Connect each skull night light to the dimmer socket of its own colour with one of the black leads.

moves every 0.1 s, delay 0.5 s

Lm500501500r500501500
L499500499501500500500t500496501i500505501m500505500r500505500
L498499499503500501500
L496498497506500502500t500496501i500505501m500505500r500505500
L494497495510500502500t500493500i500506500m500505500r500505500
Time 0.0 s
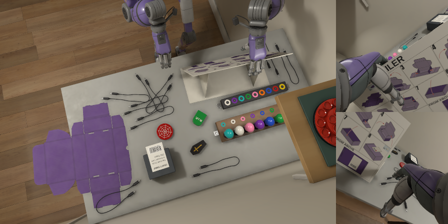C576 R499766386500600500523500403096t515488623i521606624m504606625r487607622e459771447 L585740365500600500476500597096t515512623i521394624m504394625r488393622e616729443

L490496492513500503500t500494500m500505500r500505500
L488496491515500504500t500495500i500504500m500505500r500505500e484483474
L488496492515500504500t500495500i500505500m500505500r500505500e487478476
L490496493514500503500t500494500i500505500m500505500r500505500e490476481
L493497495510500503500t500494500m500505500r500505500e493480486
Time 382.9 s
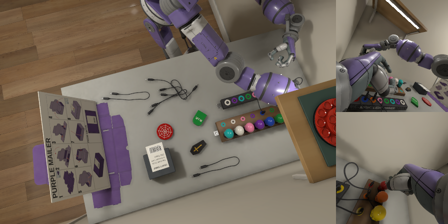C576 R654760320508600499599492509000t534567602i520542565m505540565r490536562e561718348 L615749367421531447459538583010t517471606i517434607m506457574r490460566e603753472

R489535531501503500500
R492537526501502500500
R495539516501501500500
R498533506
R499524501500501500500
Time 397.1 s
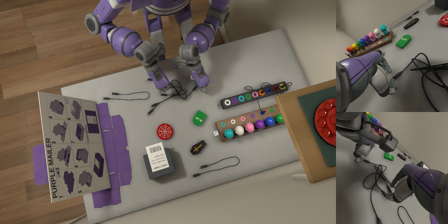C576 R496782352500600500555500416010t515529624i515564625m506544574r490540566e423749416 L539795355500600500434500575010t517471606i517434607m506457574r490460566e562763437

hold
Lt500495500i500504501
hold
L500501501i500504500
Li500504500
Li500504500
Lt500499500i500504500
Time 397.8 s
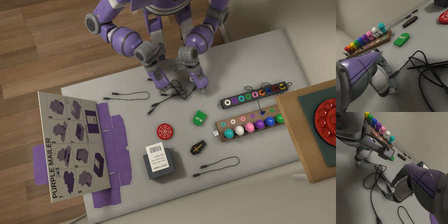C576 R496782352500600500555500416010t515529624i515564625m506544574r490540566e424749416 L538797355500600499434500575010t517471606i518435607m506457574r490460566e562763437

Lt500498500i500504500
Lt501500500i500501500
Lt501497498i501503498m500500498r500500498
Lt501493496i501506496m500500497r500500497
Lt501492496i501507496m500500497
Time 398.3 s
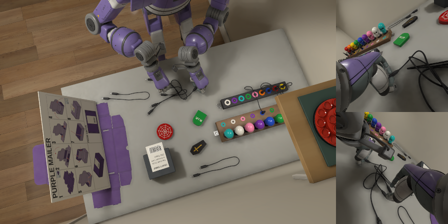C576 R496782352500600500555500416010t515529624i515564625m506544574r490540566e423749416 L538797355500600500434500575002t517466606i518441607m506457574r490460566e562763437

Lt501494497i501506498m500500497r500500497
Lt500498499i500503500m500500497r500500497
Lm500500497
Lr500499498
R500502500
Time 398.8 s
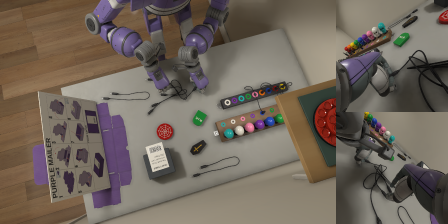C576 R496782352500600500555500416010t515529624i515564625m506544574r490540566e423749416 L538797355500600500434500575000t518465605i519443606m507457572r490460564e562763437

R500504500
R500509500 Lr500500501
R500515500
R499518500
R500519500
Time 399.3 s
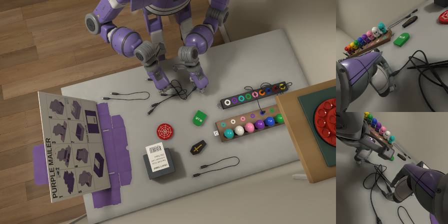C576 R496782352500600500555500416010t515529624i515564625m506544574r490540566e423749416 L538797355500600500434500575000t517465605i519443607m507457568r490459560e562763437

R500516499500500500500
R500512500
R500506500
hold
hold
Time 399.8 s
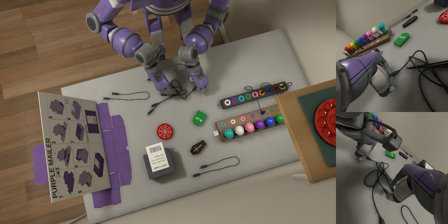C576 R496788352500600500555500416010t515529624i515564625m506544574r490540566e424750419 L538797355500600500434500575000t517465605i519443607m507457568r490459561e562763437

Rt500505500i500495500
hold
Rt500505500
Rt500505500i501494500
Rt500504500i501494500
Rt500505500i501493500
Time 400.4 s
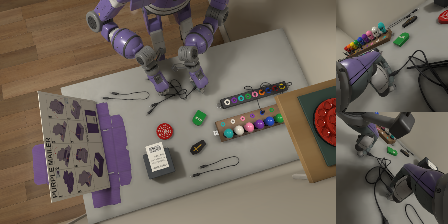C576 R496792352500600500555500416010t515528624i515564625m506544574r490540566e425750420 L538797355500600500434500575000t517465605i519443607m507457568r490459561e562763437

Rt500501500i501496499
Rt500505498i501492497m500500499r500500499
Rt500508497i501491496m500500497r500500497
Rt500509497i501490497
Rt501509498m500500497r500500497
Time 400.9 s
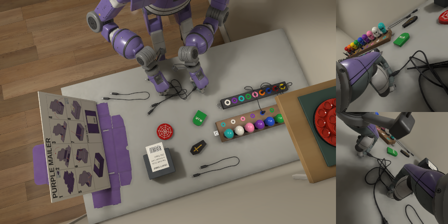C576 R496792352500600499555499416001t515535625i516559627m506544574r490540566e425750420 L538797355500600500434500575000t517465605i519443607m507457568r490459561e562763437

Rm500500497r500500497
Rm500500497
hold
Ri501492497m500500498r500501499
L501498500
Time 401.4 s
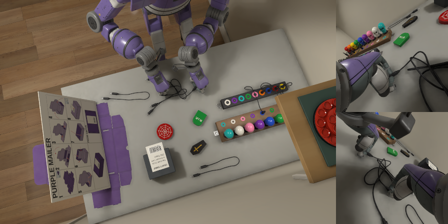C576 R496792352500600500555499416000t515536624i516556626m506544572r490540564e425750420 L538797355500600500434500575000t517465605i519443607m507457568r490459561e562763437

L502493501
L507485502
L512476502t500496499i501504498
L518471501500503500500i501505498
L522472499500507500500t500495499i501505497m500499499r500500499
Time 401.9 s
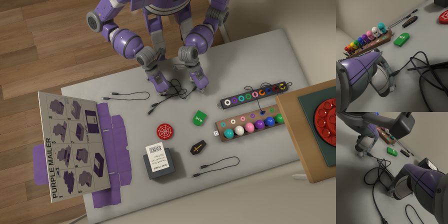C576 R496792352500600500555500416000t515536625i516556626m506544568r490541560e425750420 L538797355500600500434500575000t517465605i519443607m507457568r490459561e562763437

L525476498500511500500t501494498i501506497
L524479498499515500500i501507496m500499498r500499498e532495500
L522482498499518500500t501493497
L520483498499519500500
L518484499499519501500t501491496i502508495m500500498r500500498
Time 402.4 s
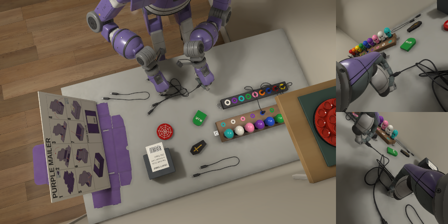C576 R496792352500600500555500416000t515536625i516557626m506544568r490541560e425750420 L546785356500600500438500578000t517465606i519444608m507457568r490459561e567763437

L517484499499520501500
L516484500499520500500
L514483501499519500500i501509495m500499498r499499499
L513482502499520501500
Rt502509497i501492498r500501499 L513480502499520501500
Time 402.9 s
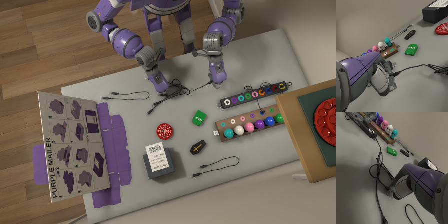C576 R496792352500600500555500416000t515536625i516557626m506544568r490541560e425750420 L557775355499600498465501594000t518464606i519444608m507456565r490458558e584759438

L512478502500519501500
L511476503500517500500
L511473504499517500500
L511470505499516501500
L511468505500514501500
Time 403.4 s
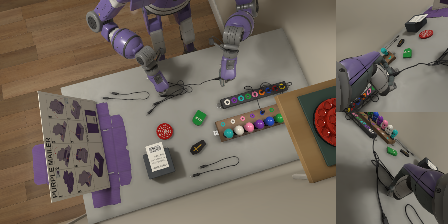C576 R496792352500600500555500416000t515536625i516557626m506544568r490541560e425750420 L565766355498600497502503600000t518464606i519444608m507455563r489457556e599753439

L511466504500513501500
L511465504500511500500
L512463505500510500500
L513462505500508500500
L514461504500507501500
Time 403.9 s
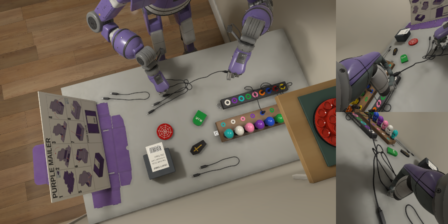C576 R496792352500600500555500416000t515536624i516556626m506544567r490542559e425750420 L570750358497600496532505595000t518464607i519444608m507455563r489457556e610744437

L515461504500504501500
L516460504500502500500e518470492
L517460503e520465495
L518460502e520462498
L518462502e517465499
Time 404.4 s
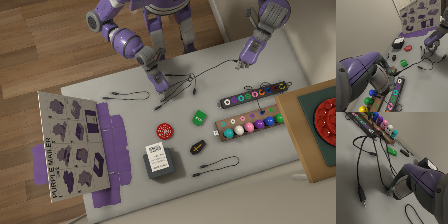C576 R496792352500600500555499416000t515536624i516556626m506544567r490542559e425750420 L577731360496600496548505588000t518464607i519444608m507455563r489457556e618733430

L520461502e513467498
L520464502e511469500
L519467501e509471501
L515476500e506480500
L510483500e504486500
